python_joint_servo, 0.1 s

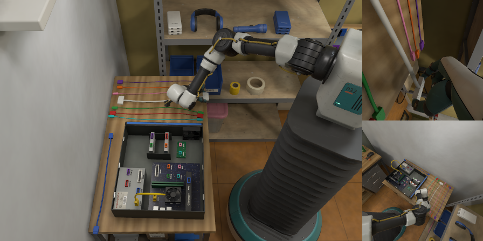R joints -44 66 78 75 -100 116, -60 -572 50, -40 64 -66, -85 -53 0, 29, tips 14 16 124, 16 77 125, 6 45 63, -10 43 56, -22 42 51. Torso joints 445. Base. Camera 868 -153 1215, -51 -30 -81, -51 86 0
arm.servo_j([-0.777, 1.152, 1.360, 1.308, -1.744, 2.019])
arm.gripper.move(0.029)
arm.move_thumb(0.014, 0.016, 0.124)
arm.move_index(0.016, 0.077, 0.125)
arm.move_middle(0.006, 0.045, 0.063)
arm.move_ring(-0.010, 0.043, 0.056)
arm.move_little(-0.022, 0.042, 0.051)
torso.move(0.445)
base.move(0.000, 0.000, 0.000)

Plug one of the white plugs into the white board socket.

arm.servo_j([-0.746, 1.216, 1.425, 1.356, -1.755, 1.947])
arm.gripper.move(0.015)
arm.move_thumb(0.018, 0.049, 0.115)
arm.move_index(0.019, 0.044, 0.115)
arm.move_middle(0.006, 0.045, 0.062)
arm.move_ring(-0.011, 0.043, 0.056)
